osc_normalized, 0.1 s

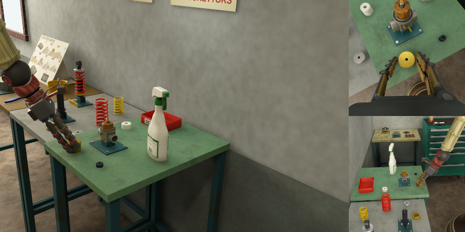R 541 33 35, 48 -19 -86, -37 -93 -1, 59. Camera 140 -963 539, 61 71 -36, 77 -64 5

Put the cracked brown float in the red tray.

[-0.001, 0.001, 0.037, 0.000, 0.000, 0.000, 0.10]
